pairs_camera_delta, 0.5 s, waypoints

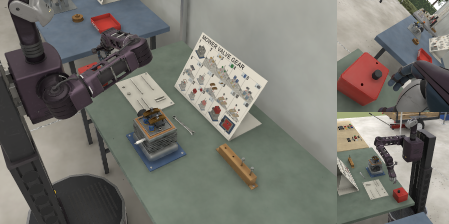R -299 -236 1549, 0 72 69, -51 -60 62, 38, tips 13 14 105, 20 65 105, 5 65 105, -9 33 56, -18 33 50. Base. Camera 1080, 1 -71 -70

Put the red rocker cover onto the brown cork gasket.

position x=-46 y=-14 z=+62 rotation rx=+0.5 ry=+0.3 rz=+0.2 grip=+1 thumb thumb_x=+0 thumb_y=+0 thumb_z=+0 middle middle_x=+0 middle_y=+0 middle_z=+0 ring ring_x=+0 ring_y=+0 ring_z=-1 little little_x=+0 little_y=+0 little_z=+0 | base forward=+0 left=+0 turn_left=+0.0
